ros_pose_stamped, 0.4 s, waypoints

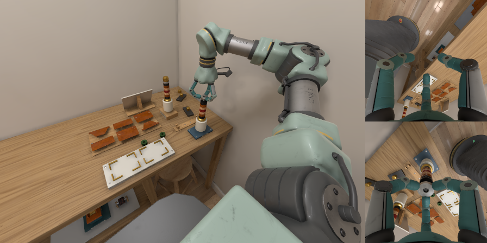R 448 -466 217, -1 -4 -100, -34 94 -3, 28, tips 0 -23 132, 19 10 131, -19 10 131. L 278 281 302, 0 0 -100, 50 87 0, 55, tips 0 36 146, 31 -18 146, -31 -17 146. Base. Head -39 42. Camera 90 -53 556, 58 -47 -67, -63 -78 0
right_pose: {position: {x: 0.4476, y: -0.4657, z: 0.2166}, orientation: {x: 0.173, y: -0.985, z: 0.017, w: 0.006}}
right_gripper: {position: 0.0282}
right_thumb: {thumb_x: 0.0000, thumb_y: -0.0228, thumb_z: 0.1317}
right_index: {index_x: 0.0193, index_y: 0.0104, index_z: 0.1313}
right_middle: {middle_x: -0.0189, middle_y: 0.0104, middle_z: 0.1312}
left_pose: {position: {x: 0.2778, y: 0.2810, z: 0.3019}, orientation: {x: -0.257, y: -0.966, z: -0.001, w: 0.001}}
left_gripper: {position: 0.0552}
left_thumb: {thumb_x: 0.0000, thumb_y: 0.0357, thumb_z: 0.1462}
left_index: {index_x: 0.0307, index_y: -0.0180, index_z: 0.1463}
left_middle: {middle_x: -0.0310, middle_y: -0.0172, middle_z: 0.1460}
base: {forward: 0.0000, left: 0.0000, turn_left: 0.000}
head: {pan: -0.676, tilt: 0.729}

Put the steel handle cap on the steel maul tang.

right_pose: {position: {x: 0.4469, y: -0.4656, z: 0.2106}, orientation: {x: 0.173, y: -0.985, z: 0.017, w: 0.006}}
right_gripper: {position: 0.0136}
right_thumb: {thumb_x: 0.0000, thumb_y: -0.0174, thumb_z: 0.1291}
right_index: {index_x: 0.0114, index_y: 0.0068, index_z: 0.1270}
right_middle: {middle_x: -0.0117, middle_y: 0.0065, middle_z: 0.1276}
left_pose: {position: {x: 0.2779, y: 0.2808, z: 0.3019}, orientation: {x: -0.257, y: -0.966, z: -0.001, w: 0.001}}
left_gripper: {position: 0.0550}
left_thumb: {thumb_x: 0.0000, thumb_y: 0.0358, thumb_z: 0.1462}
left_index: {index_x: 0.0308, index_y: -0.0181, index_z: 0.1462}
left_middle: {middle_x: -0.0311, middle_y: -0.0173, middle_z: 0.1460}
base: {forward: -0.0001, left: 0.0001, turn_left: 0.000}
